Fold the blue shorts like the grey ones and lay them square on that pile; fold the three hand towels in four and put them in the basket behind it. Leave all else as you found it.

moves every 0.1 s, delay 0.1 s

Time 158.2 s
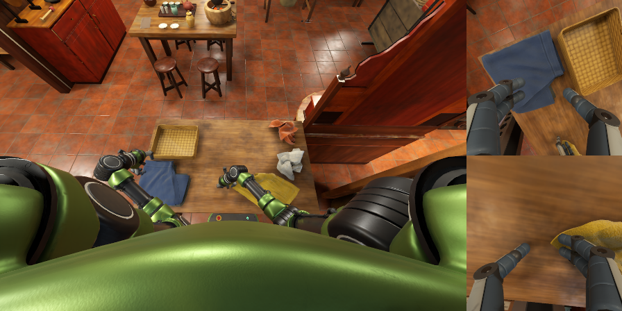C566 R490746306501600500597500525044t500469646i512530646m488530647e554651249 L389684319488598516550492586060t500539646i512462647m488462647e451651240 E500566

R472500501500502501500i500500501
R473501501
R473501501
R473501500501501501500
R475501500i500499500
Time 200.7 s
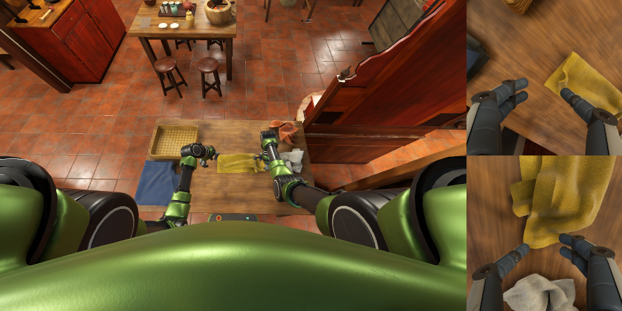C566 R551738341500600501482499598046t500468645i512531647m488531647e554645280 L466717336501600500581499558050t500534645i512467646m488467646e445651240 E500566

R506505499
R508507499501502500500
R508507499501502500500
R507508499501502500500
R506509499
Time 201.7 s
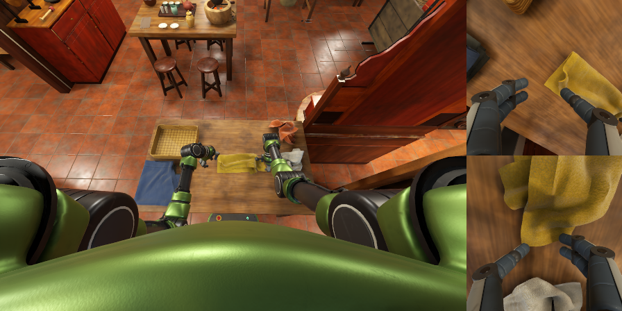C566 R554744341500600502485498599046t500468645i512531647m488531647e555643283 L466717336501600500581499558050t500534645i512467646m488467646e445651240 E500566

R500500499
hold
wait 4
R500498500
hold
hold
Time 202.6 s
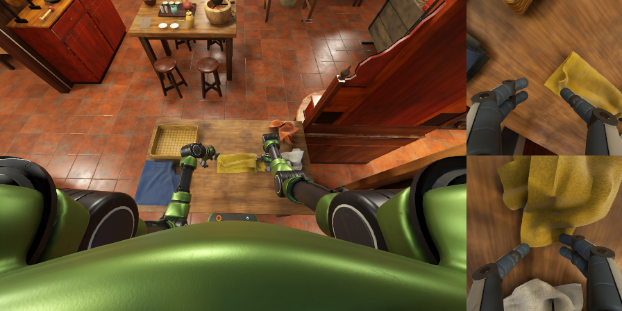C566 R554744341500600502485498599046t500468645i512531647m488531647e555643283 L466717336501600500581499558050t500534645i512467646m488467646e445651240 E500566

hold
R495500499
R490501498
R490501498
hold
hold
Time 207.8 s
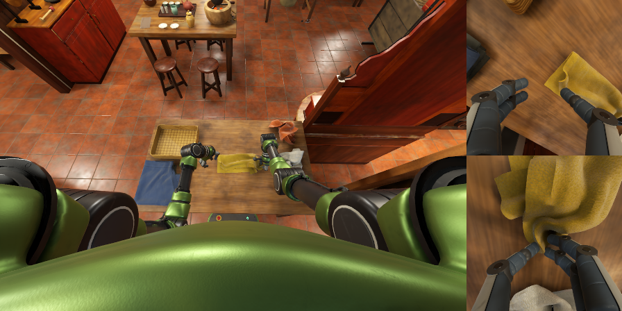C566 R552745342499600502486498599008t500484646i512513648m488506648e554642286 L466717337501600500581499558050t500534645i512467646m488467646e446651241 E500566

Rt500526487i500478490m500480489
Rt500533480i500472486m500474484
hold
hold
R500501498i500478488
hold
R500502498
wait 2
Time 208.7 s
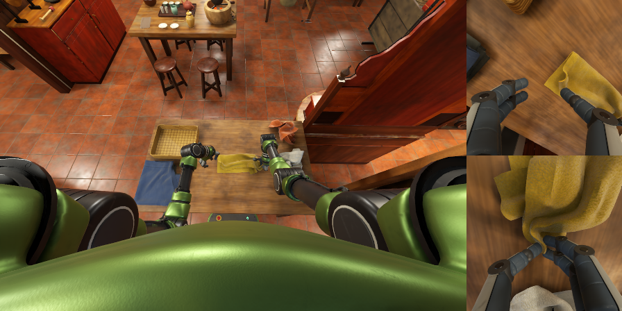C566 R552746341500600502486498599000t500489644i512506645m488503646e554642286 L466717337501600500581499558050t500534645i512467646m488467646e446651240 E500566

hold
hold
hold
hold
hold
R500502499
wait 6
R500501498
hold
hold
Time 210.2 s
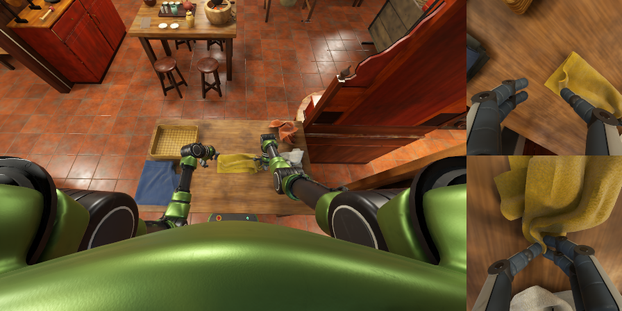C566 R552746341500600502486498599000t500489644i512506645m488503646e554642286 L466717337501600500581499558050t500534645i512467646m488467646e446651241 E500566

R500502499
hold
hold
hold
R500496500503499500500 L500497499502502500500t500504500i500496500m500496500
R499489501507499501500 L499494500505505500500t500505500i500495500m500495500
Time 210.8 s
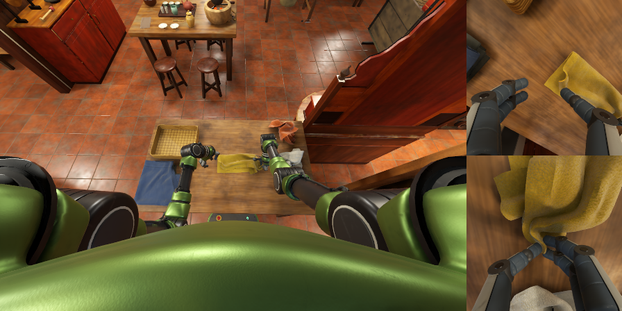C566 R552746342500600502486498599000t500489644i512506645m488503646e554642286 L466717337501600500581499558050t500534645i512467646m488467646e446651241 E500566

R497479503511499501500 L499490500509509500500
R495470504515499502500 L498488499512511500500
R494463505517498502500 L498486498514513499500
R493460506518498503500 L498486499515514499500
R493458508518498503500 L498486499515514499500
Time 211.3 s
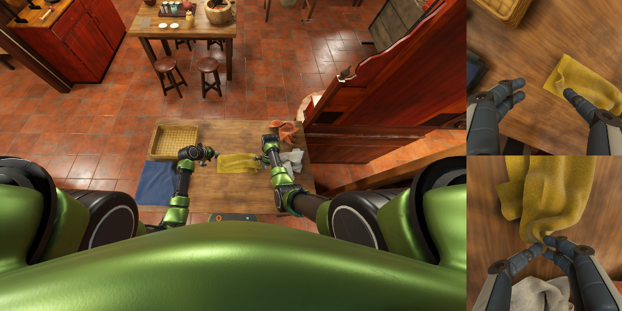C566 R550736344497598519484481597000t500489644i512507645m488503646e554647271 L465713337502599514589492546059t500539645i512462646m488462646e445651236 E500566

R492458510517498503500 L498486500515514500500
R492459511516497503500 L498486500515514500500
R491460511516496504500 L498486500515514500500
R491460510517496504500 L498487499515514499500
R490459510517495505500 L499487499515514499500
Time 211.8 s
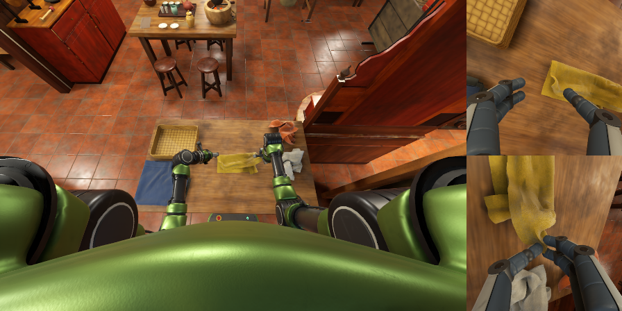C566 R546719349491591541482458589000t500490643i512507645m488503646e555650257 L465707338507594534596484524060t500539645i512462646m488462646e446650229 E500566

R490459511517495505500 L500487499515514499500
R489459512517495505500 L501488499515514500500
R489459513517495504500 L501489499515514500500
R489458513516495504500t500528483i500477487 L502490498516514499500
R489458513516495504500 L502491498516513498500
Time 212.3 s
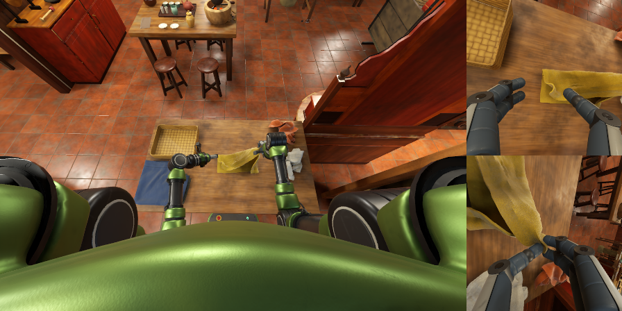C566 R542702355482578561479437575000t500490643i512507645m488503646e556651249 L465702338516584551598481501060t500539645i512462646m488462646e448649225 E500566

R488458513516495505500 L503492497516512497500
R488458512516496505500 L503492497516512497500
R488458512515495505500 L504493497517512497500
R488458512514495505500 L504494497517512497500
R488458513514494505500 L504494497517511497500
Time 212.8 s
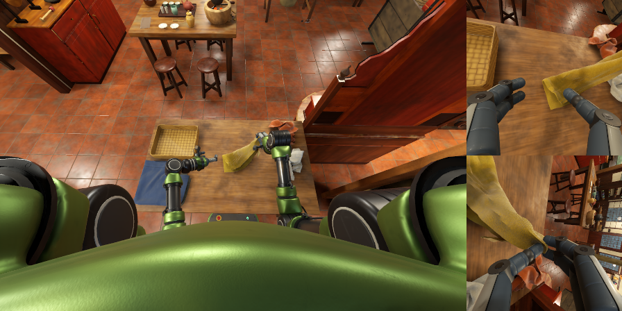C566 R537684360473562574479421558000t500491643i512507645m488503646e556651245 L467699338530570565595479479060t500539645i512462646m488462646e450648222 E500566

R487458512513494505500 L505495496517511497500
R487458512512493505500 L505495496517511497500
R487457511511493506500 L506495496516512497500
R487458511511493506500 L506495497516512497500
R487458511511493506500 L506495497516512497500
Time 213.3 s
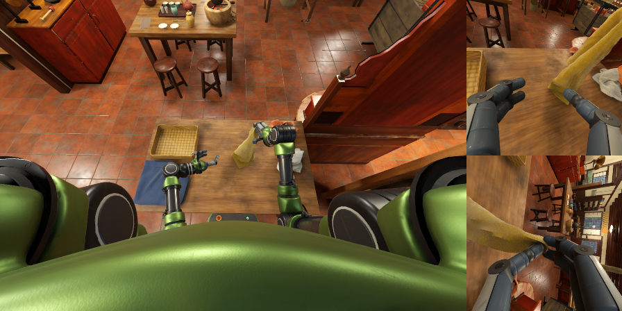C566 R531667366462546580481411542000t500491643i512507645m488503646e556651246 L469696337544552574590483459060t500539645i512462646m488462646e452648223 E500566

R487458511511493506500 L506495497517512497500
R487458511511492506500 L506495496517512497500
R486458511511492506500 L507496496517512497500
R486458511511493506500 L507496496516511497500
R487459510511493506500 L507496497516511497500
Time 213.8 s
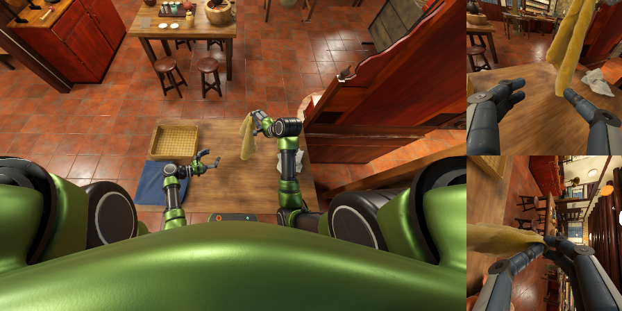C566 R525649371450530581485405526000t500491643i512507646m488503646e556651251 L472694336558532575580492441060t500539645i512462646m488462646e452649227 E500566

R489465508510494505500 L506496498514510497500
R491472507508495504500 L504497498511508498500
R494483504 L503498498507505499500
hold
L501499498
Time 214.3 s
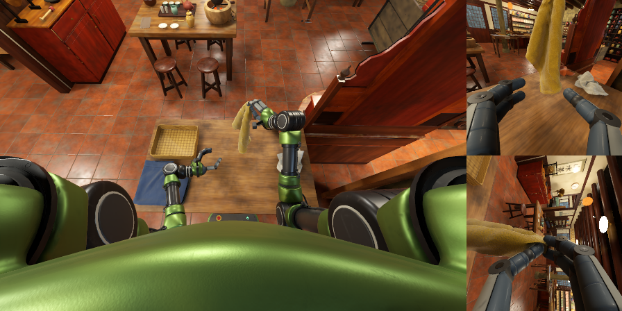C566 R521637374443518580490402514000t500491642i512507646m488503646e556651256 L474693335567517572573500432060t500539645i512462646m488462646e450650232 E500566

hold
hold
hold
hold
hold
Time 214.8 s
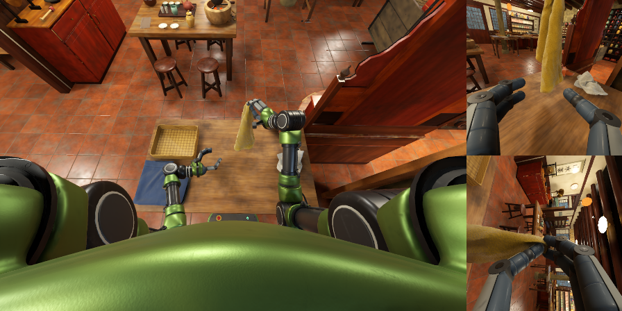C566 R521637374443517580490402514000t500491642i512507646m488503646e556651256 L474693335568517572573500431060t500539645i512462646m488462646e450650232 E500566

hold
hold
hold
hold
hold
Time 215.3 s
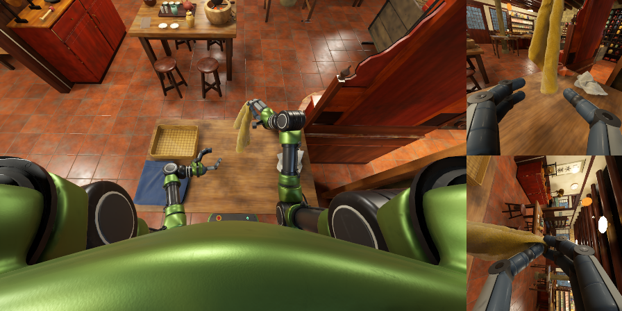C566 R521637374443518580490402514000t500491642i512507646m488503646e556651256 L474693335568517572573500431060t500539645i512462646m488462646e450650232 E500566

hold
hold
hold
hold
hold
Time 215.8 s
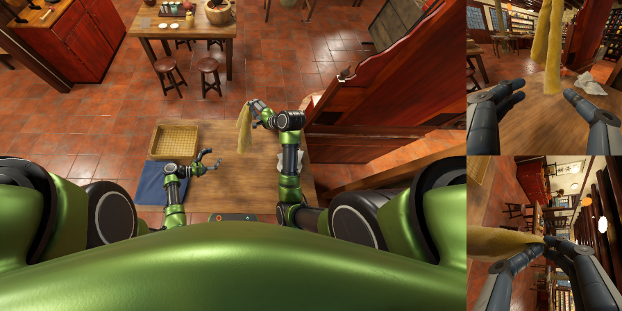C566 R521637374443518580490402514000t500491642i512507646m488503646e556651256 L474693335568517572573500431060t500539645i512462646m488462646e450650232 E500566

hold
hold
hold
hold
hold
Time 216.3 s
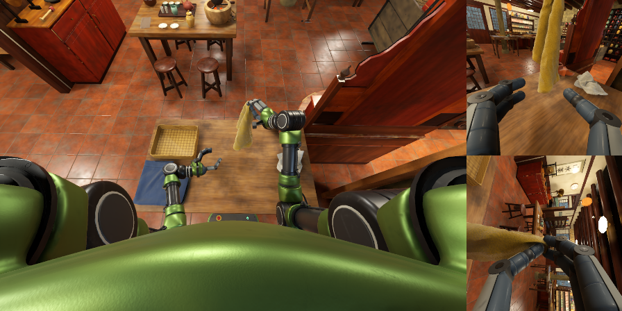C566 R521637374443518580490402514000t500491642i512507646m488503646e556651256 L474693335568517572573500431060t500539645i512462646m488462646e450650232 E500566

hold
hold
hold
hold
hold
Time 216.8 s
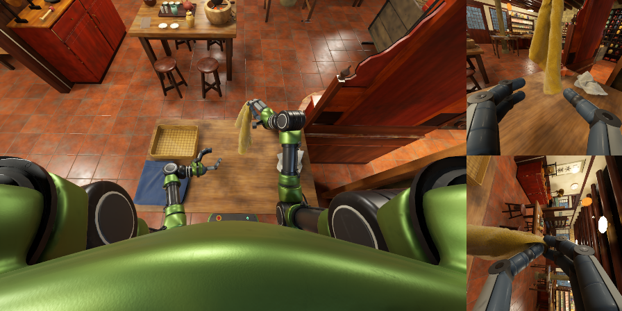C566 R521637374443518580490402514000t500491642i512507646m488503646e556651256 L474693335568517572573500431060t500539645i512462646m488462646e450650232 E500566

hold
hold
hold
hold
hold
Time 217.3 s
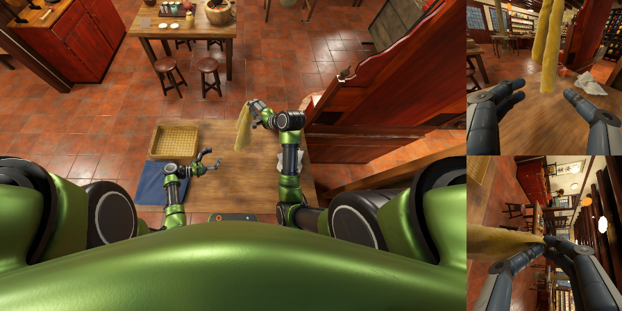C566 R521637374443518580490402514000t500491642i512507646m488503646e556651256 L474693335568517572573500431060t500539645i512462646m488462646e450650232 E500566

hold
hold
hold
hold
hold
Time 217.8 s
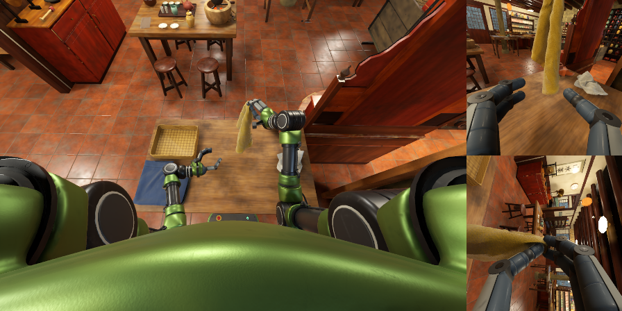C566 R521637374443518580490402514000t500491642i512507646m488503646e556651256 L474693335568517572573500431060t500539645i512462646m488462646e450650232 E500566

hold
hold
hold
hold
hold
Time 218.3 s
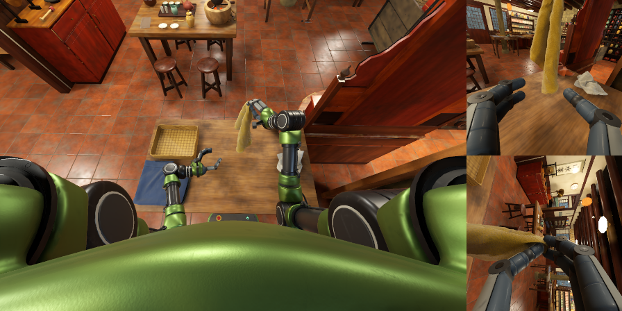C566 R521637374443518580490402514000t500491642i512507646m488503646e556651256 L474693335568517572573500431060t500539645i512462646m488462646e450650232 E500566

hold
hold
hold
hold
hold
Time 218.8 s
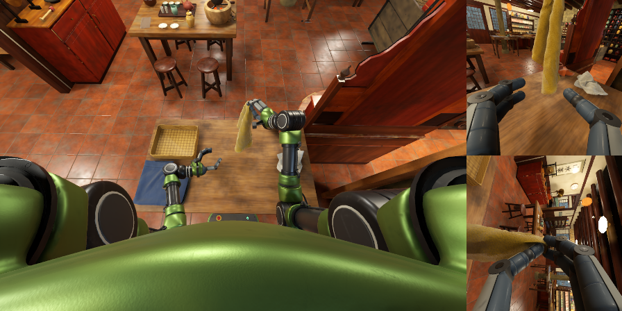C566 R521637374443518580490402514000t500491642i512507646m488503646e556651256 L474693335568517572573500431060t500539645i512462646m488462646e450650232 E500566

hold
hold
hold
hold
hold
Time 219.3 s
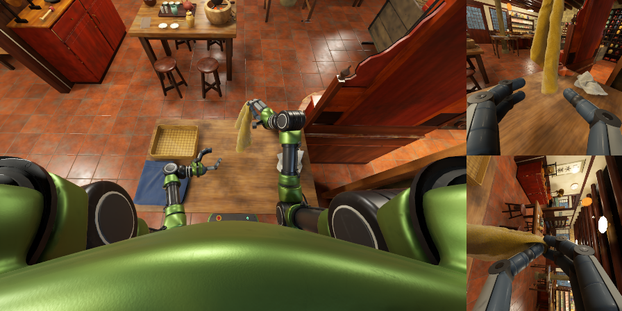C566 R521637374443518580490402514000t500491642i512507646m488503646e556651256 L474693335568517572573500431060t500539645i512462646m488462646e450650232 E500566

hold
hold
hold
hold
hold
